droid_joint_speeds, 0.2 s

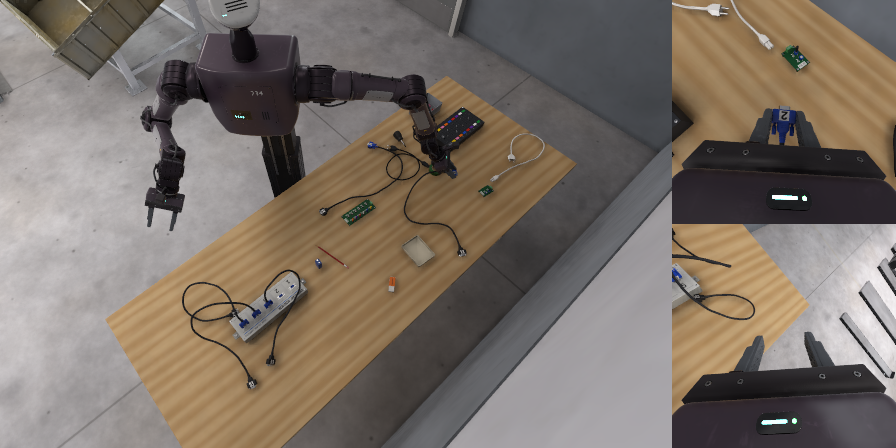R joints -16 39 -9 138 16 -89 4, 436 -302 355, 56 -32 -77, 4 -91 41, 58. L joints -44 76 -58 61 22 -22 -11, -27 771 80, 9 65 -76, 99 -13 2, 33. Torso joints 940. Base. Camera 1025 340 1505, -47 -4 -88, -6 100 -2

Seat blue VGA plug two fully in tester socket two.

[0.00, 0.00, 0.00, 0.00, 0.00, 0.00, 0.00, 0.47, -0.64, 0.88, -0.19, 1.09, 0.46, 0.12, 0.73, 1.00, 0.000, 0.000, 0.000, 0.00]
